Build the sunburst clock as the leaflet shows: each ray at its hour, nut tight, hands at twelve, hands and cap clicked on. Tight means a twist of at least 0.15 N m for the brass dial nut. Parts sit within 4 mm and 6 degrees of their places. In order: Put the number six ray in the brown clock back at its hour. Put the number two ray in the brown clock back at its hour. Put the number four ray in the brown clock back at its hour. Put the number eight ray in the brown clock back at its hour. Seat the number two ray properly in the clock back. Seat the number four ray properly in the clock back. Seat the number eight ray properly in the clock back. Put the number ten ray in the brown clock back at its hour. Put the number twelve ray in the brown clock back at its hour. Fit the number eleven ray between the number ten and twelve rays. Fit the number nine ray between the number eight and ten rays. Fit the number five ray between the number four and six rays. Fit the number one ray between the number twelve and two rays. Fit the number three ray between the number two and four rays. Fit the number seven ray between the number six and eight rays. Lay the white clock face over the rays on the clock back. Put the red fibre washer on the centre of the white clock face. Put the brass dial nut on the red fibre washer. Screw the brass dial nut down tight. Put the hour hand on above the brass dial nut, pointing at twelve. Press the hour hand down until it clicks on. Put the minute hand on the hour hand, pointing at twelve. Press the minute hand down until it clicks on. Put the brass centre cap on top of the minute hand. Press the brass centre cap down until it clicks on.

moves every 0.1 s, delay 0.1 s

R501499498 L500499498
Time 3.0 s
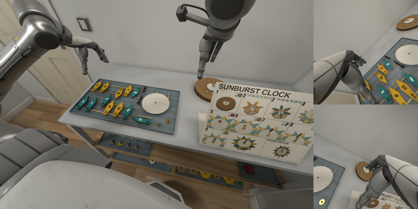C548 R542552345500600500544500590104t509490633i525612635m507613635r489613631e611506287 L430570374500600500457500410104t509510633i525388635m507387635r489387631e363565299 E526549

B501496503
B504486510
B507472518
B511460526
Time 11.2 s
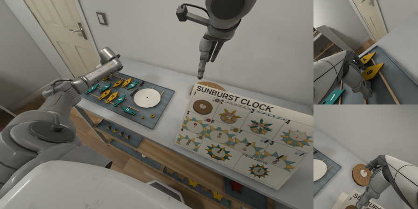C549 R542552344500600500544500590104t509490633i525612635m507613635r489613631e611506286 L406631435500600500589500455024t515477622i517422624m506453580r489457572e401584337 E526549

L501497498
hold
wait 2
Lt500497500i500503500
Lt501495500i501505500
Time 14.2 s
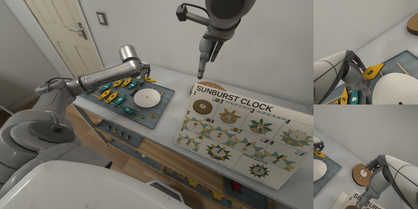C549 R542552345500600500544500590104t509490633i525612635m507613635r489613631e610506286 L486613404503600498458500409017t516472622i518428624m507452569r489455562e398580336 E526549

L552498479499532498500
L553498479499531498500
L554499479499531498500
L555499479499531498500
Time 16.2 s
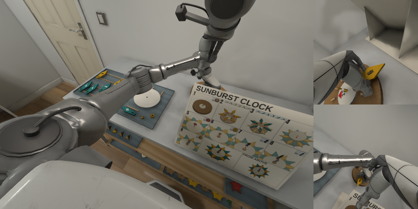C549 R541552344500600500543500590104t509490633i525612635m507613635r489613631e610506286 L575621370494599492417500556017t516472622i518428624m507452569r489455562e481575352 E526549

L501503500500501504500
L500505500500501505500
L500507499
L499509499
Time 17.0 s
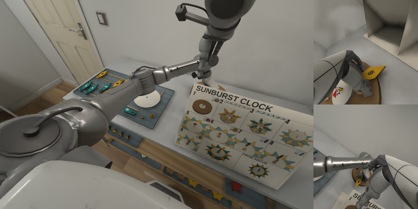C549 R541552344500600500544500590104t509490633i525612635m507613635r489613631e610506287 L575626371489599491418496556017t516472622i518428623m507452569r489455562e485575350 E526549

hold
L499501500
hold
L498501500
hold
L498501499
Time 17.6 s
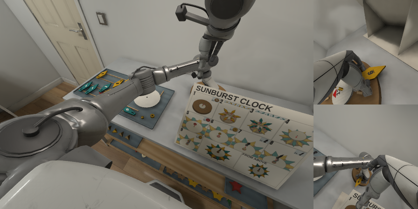C548 R541552345500600500544500590104t509490633i525612635m507613635r489613631e610506287 L575626371490599491418496556016t516472622i518428623m507452569r489455562e485575350 E526549

L500500497
L501500497
hold
L502499498
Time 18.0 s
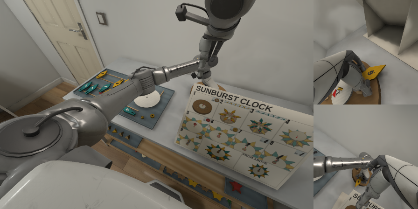C549 R541552344500600500544500590104t509490633i525612635m507613635r489613631e610506286 L575627370490599491417496556017t516473622i518429623m507452569r489455562e485576350 E526549

L502499499
L501500500
L499500501
L498499501
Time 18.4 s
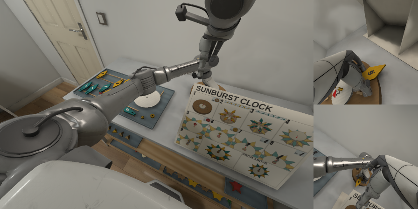C549 R541552344500600500544500590104t509490633i525612635m507613635r489613631e610506287 L575627371489599491418496556017t516473622i518429623m507452569r489455562e486575350 E526549

L498500500
L499500498
hold
hold
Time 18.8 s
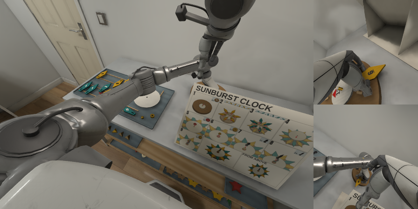C549 R541552345500600500544500590104t509490633i525612635m507613635r489613631e609506287 L575627371489599491417496556016t516472622i518428623m507452569r489455562e485576350 E526549

hold
L499499499t500496499i500503499
L499498499t500499500i500501500
Lt500501500i500499500
L499496499
L499492499t500501500i500499500
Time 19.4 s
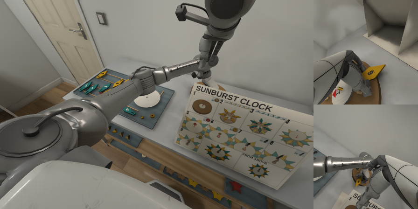C549 R541552344500600500544500590104t509490633i525612635m507613635r489613631e609506286 L575627371489599491418496556018t516473622i518427624m507452569r489455562e485575350 E526549

L500488498t500501500i500499500
L500485498t499503500i499496500m500501504r500501503e503490502
L499485499t500502500m500500506r500501506e504489503
L499491499m500500507r500501506
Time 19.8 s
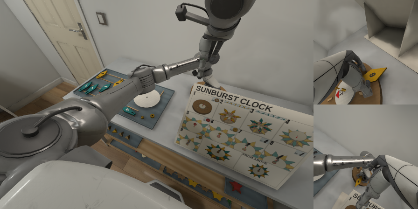C549 R541552344500600500544500590104t509490633i525612635m507613635r489613631e609506286 L575622371489599492418496556020t516475622i517425624m507452570r489455563e484573351 E526549

Li500499500m500500506r500501505
Lm500501504r500501503
Lm500501503r500500502
hold
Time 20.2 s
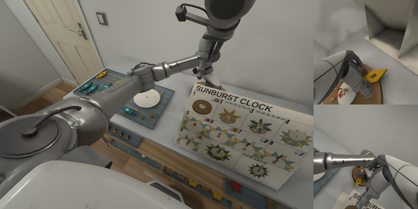C549 R541552344500600500544500590104t509490633i525612635m507613635r489613631e609506286 L575621371489599491418496556022t515476622i517423624m507453579r489457570e484572351 E526549

Lm500500501r500500501
hold
L498499499
hold
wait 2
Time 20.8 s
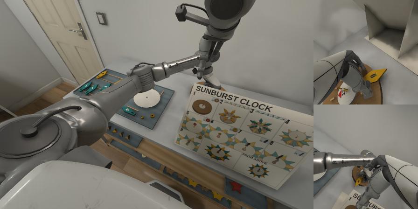C549 R541552344500600500544500590104t509490633i525612635m507613635r489613631e609506286 L574621371489599491418496556022t515476622i517423624m507453580r489457571e484572351 E526549

L500489499t500497500i500503500
L498477500m500500499
L493462506t500499500i500501500m500499500
L486452514t500499500i500501500
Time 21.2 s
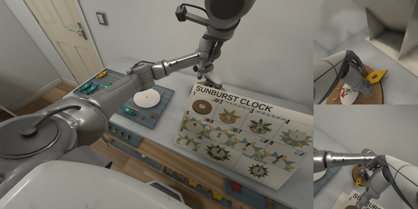C549 R541552344500600500544500590104t509490633i525612635m507613635r489613631e609506286 L574616371489599492417496556019t516474622i517425624m507453580r489457571e483570352 E526549

L477454527t500496499i500504499m500500499r500500498
L469463536500499499500t500499500i500502500m500501500r500499500
L464471541501498499500i500500501r500500501
L460477544501496499500i500499500m500500501e487478506
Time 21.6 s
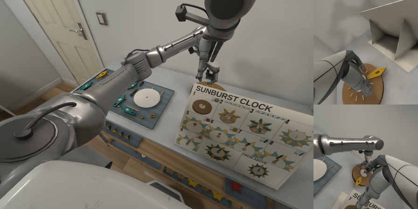C549 R541552344500600500543500590104t509490633i525612635m507613635r489613631e609506287 L565598382491599492417497556015t516471622i518427623m507453579r489456570e479560356 E526549

L458483543501493499500e486481507
L456487542501490499500e482487505
L453489540502486499500e475492506
L451491537502481500500e467497505
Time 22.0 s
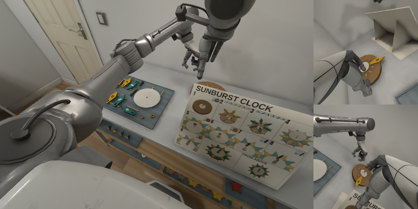C549 R541552344500600500544500590104t509490633i525612635m507613635r489613631e610506286 L547590402494599492412498547017t516472622i518426623m507453580r489457572e470552359 E526549

L449495532502476500500e456503504
L450498526502472500500e447508500
L454499519502471499500e445509497
L458501513502470499500
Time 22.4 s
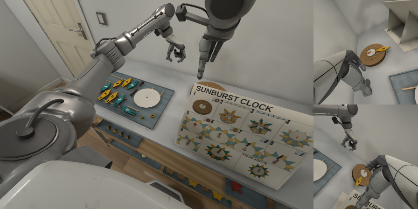C549 R541552344500600500543500590104t509490633i525612635m507613635r489613631e610506286 L526588417496600493401497514017t516472622i518426623m507453580r489457572e449553360 E526549

L461502508501470500500
L464503505501470500500
L466504503501470500500
L467505501501470500500
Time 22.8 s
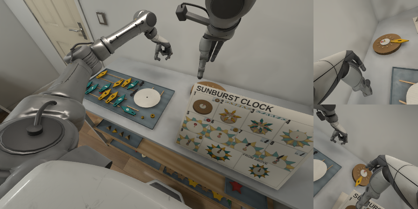C549 R541552344500600500544500590104t509490633i525612635m507613635r489613631e610506286 L508589422500600494405498468017t516472622i518426623m507453580r489457572e426557356 E526549

L468505499501470500500
L469506498501470500500
L470506497501470501500
L470507496501469501500
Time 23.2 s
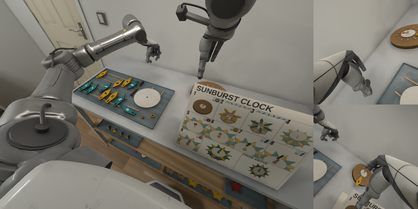C549 R541552344500600500543500590104t509490633i525612635m507613635r489613631e610506286 L494591422502600496429499429017t516472622i518426623m507453580r489457572e410558349 E526549

L471507496500470501500
L472508495500470501500
L472508494500469501500
L472509494500469501500
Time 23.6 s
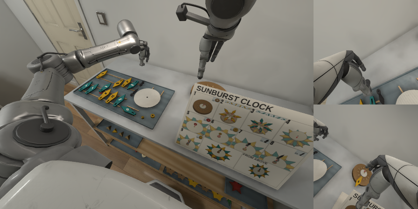C549 R542552344500600500543500590104t509490633i525612635m507613635r489613631e610506286 L481594421503600498468499405017t516472622i518426623m507453580r489457572e401559344 E526549

L472509494500470502500
L472510493500470502500
L472511493500470502500
L472513493499469502500e504507501
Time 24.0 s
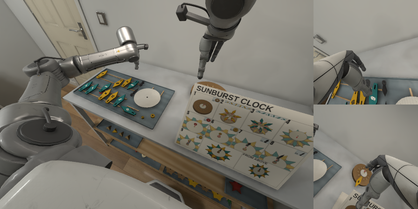C549 R542552344500600500544500590104t509490633i525612635m507613635r489613631e610506286 L468599419503600500514500401017t516472622i518426623m507453580r489457572e398562342 E526549

L473515493499469502500
L473516492499470502500
L473519492499470502500
L474522492499469502500
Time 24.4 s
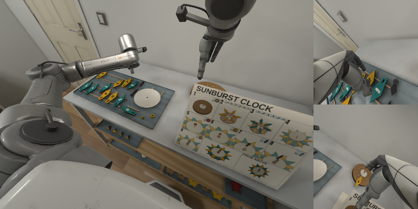C549 R542552345500600500544500590104t509490633i525612635m507613635r489613631e610506286 L456606417502600501557500418017t516472622i518426623m507453580r489457572e398566341 E526549

L475530492498471501500e507510502
L479535492498475501500e504499503
L486531494499483502500e505498504
L493524496500492501500e505503503
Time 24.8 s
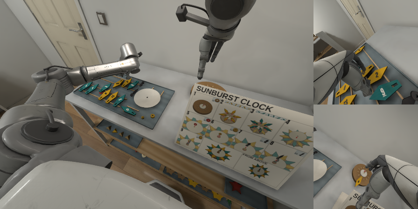C549 R542552344500600500544500590104t509490633i525612635m507613635r489613631e610506286 L445618414501600500586499448017t516472622i518426623m507453580r489457572e399569341 E526549

L498513498500497500500
hold
hold
hold
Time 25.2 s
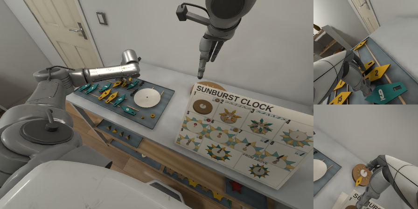C549 R542552344500600500544500590104t509490633i525612635m507613635r489613631e610506286 L443625413500600500589500455017t516472622i518426623m507453580r489457572e400570341 E526549

hold
hold
L501498498
L502498498
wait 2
L500499499
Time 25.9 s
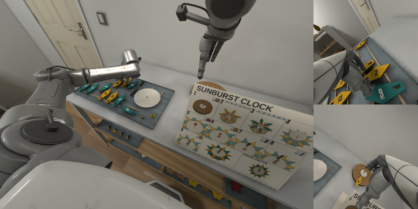C549 R542552344500600500544500590104t509490633i525612635m507613635r489613631e610506286 L444625413500600500589500455017t516472622i518426623m507453580r489457572e400570341 E526549

hold
L500503499
L500509499
L500513499
L499512499
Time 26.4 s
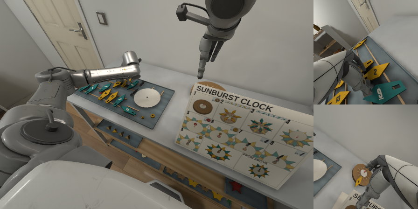C549 R542552344500600500544500590104t509490633i525612635m507613635r489613631e610506286 L443628413500600500589500455017t516472622i518426623m507453580r489457572e400571341 E526549

L500508499
hold
hold
hold
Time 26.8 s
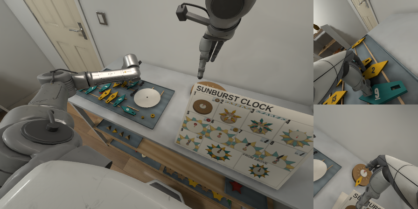C549 R542552344500600500544500590104t509490633i525612635m507613635r489613631e610506286 L443631414500600500589500455017t516472622i518426623m507453580r489457572e401573341 E526549

L500499499i500500501
hold
hold
Li499499500
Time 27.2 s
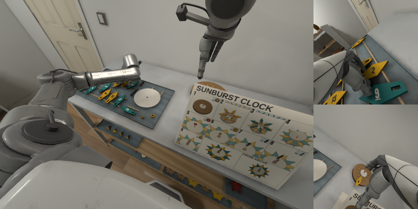C549 R542552345500600500544500590104t509490633i525612635m507613635r489613631e610506286 L443631414500600500589500455017t516473622i518427624m507453580r489457572e401573341 E526549

hold
Lt500497500i500504500
Lt501495500i501505500
hold
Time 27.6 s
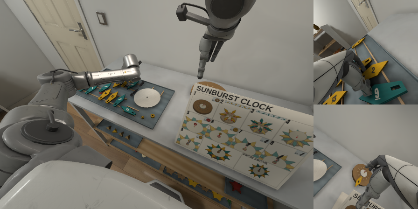C549 R542552345500600500544500590104t509490633i525612635m507613635r489613631e610506286 L443631414500600500589500455015t516471622i518428624m507453580r489457572e401573341 E526549

Lt500499499i500501499
Lt500496499i500504498m500500498r500500498
Li500505498m500500496r500500497
L501494499t500495499r500500497
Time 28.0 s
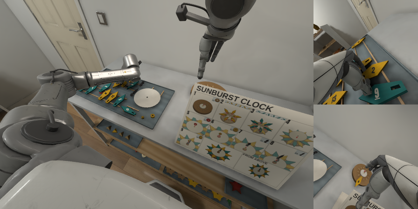C549 R542552345500600500544500590104t509490633i525612635m507613635r489613631e610506286 L443631414500600500589500455013t516470622i518429623m507453579r489457571e401573341 E526549

L501485499500501500500t500495499i501505499m500500497r500500497
L507475496500506500500m500500497r500500497
L516467490500514500500t500495499m500500497r500500497
L523468486500522500500t500495499m500500497r500500497
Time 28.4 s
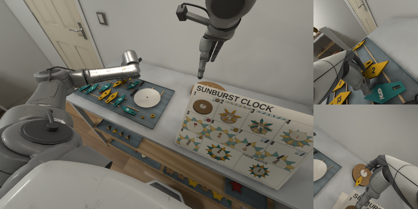C549 R542552344500600500544500590104t509490633i525612635m507613635r489613631e610506286 L446624413500600500586500449013t516470622i518430624m507453574r489457566e400570341 E526549

L528476484500527500500t500495499m500500497r500499497e492485498
L530485484500528500500e493487498
L530489484500529500500t500495499m500499498r500499498
L529490485499530499500
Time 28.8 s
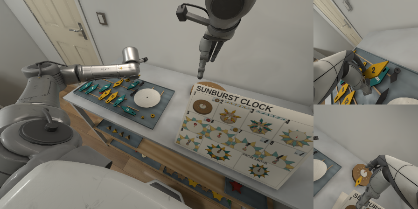C549 R542552345500600500544500590104t509490633i525612635m507613635r489613631e610506287 L457615406499600500560501420013t516470622i518430624m507453571r489456563e396564340 E526549

L528490485499529499500
L528491485500529499500
L527491485500530499500
L526491485500530499500
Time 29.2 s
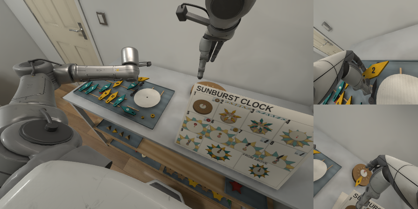C549 R542552345500600500544500590104t509490633i525612635m507613635r489613631e610506286 L470611400499600500519500402013t516470622i518430624m507452570r489455562e393560338 E526549

L527491486500529499500
L527490486499529499500e498489500
L527489485499530499500
L528489485500530499500
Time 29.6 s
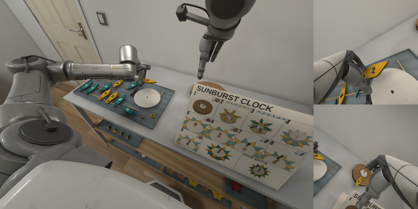C549 R542552345500600500544500590104t509490633i525612635m507613635r489613631e610506286 L481607395499600500475499403013t516470622i518430624m507452570r489455562e391557338 E526549

L529489485500529499500
L529489484500529499500
L530490484499529499500
L529493485499529499500
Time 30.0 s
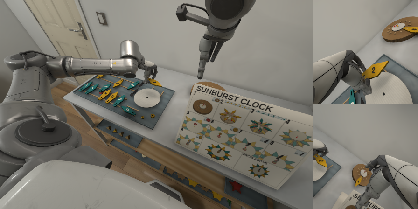C549 R542552345500600500544500590104t509490633i525612635m507613635r489613631e610506287 L493603388499600500436500423013t516470622i518430624m507452570r489455562e392554339 E526549

L528497485500527499500
L523503488500521499500
L514509492499513499500
L507510496499506499500
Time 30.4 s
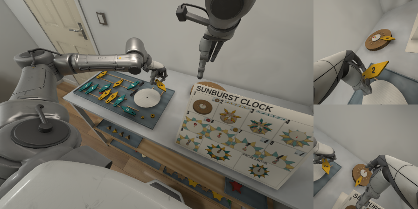C549 R542552345500600500544500590104t509490633i525612635m507613635r489613631e610506287 L504603383499600500413500450013t516470622i518430624m507452570r489455562e397553343 E526549

L503505497500502500500
hold
hold
L500499499
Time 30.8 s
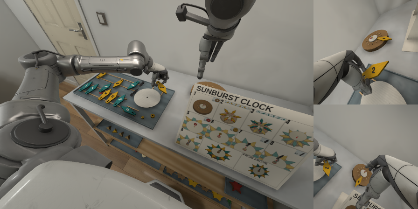C549 R541552345500600500544500590104t509490633i525612635m507613635r489613631e610506286 L505606382499600500412499453013t516470622i518430624m507452570r489455562e399555343 E526549

B500502495
B499507482
B498514465
B498520450
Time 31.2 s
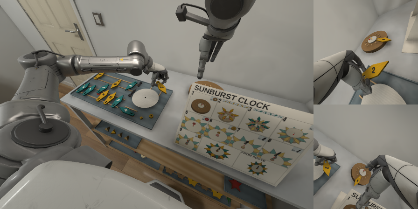C549 R541552345500600500544500590104t509490633i525612635m507613635r489613631e610506288 L505606383500600500412499453013t516470622i518430624m507452570r489455562e397555342 E526549

B498523442
B498523442
B498520448
B498515461
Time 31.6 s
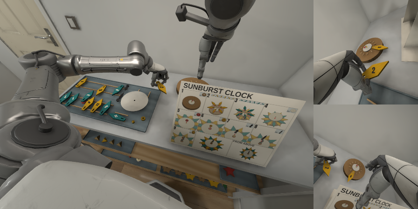C549 R542552345500600500544500590104t509490633i525612635m507613635r489613631e610506288 L505606383500600500412499453013t516470622i518430624m507452570r489455562e397555341 E526549

B499508479
hold
hold
hold
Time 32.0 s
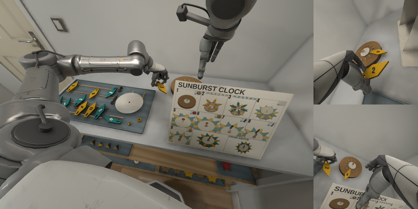C549 R542552344500600500544500590104t509490633i525612635m507613635r489613631e611506286 L505606383499600500412499453013t516470622i518430624m507452570r489455562e399555343 E526549

hold
R500498498 L501498500
R501495493 L507494505
R502491486 L515489512499500500500
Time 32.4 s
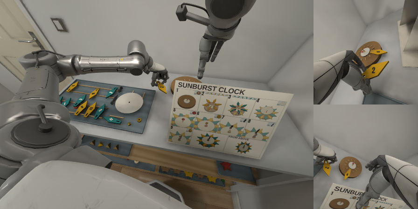C549 R542552344500600500544500590104t509490633i525612635m507613635r489613631e610506286 L505605383499600500412499453013t516470622i518430624m507452570r489455562e399555343 E526549

R504486478 L526481524499500499500
R504481473 L535474533499500499500
R504479470e506478482 L540470536498499499500
R503479469e505475479 L543470536498497498500
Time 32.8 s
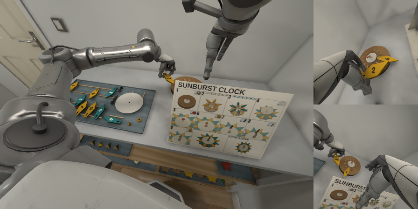C549 R543545335500600500543500590104t509490633i525612635m507613635r489613631e613502282 L517597395500600497412499453013t516470622i518430624m507452570r489455562e410554350 E526549

R503479469e506481482 L549474528498490498500
R503481472e506487485 L555481519498483498500
R503485478e504486485 L554492509499476497500
R502490485e502485485 L548503501499471497500
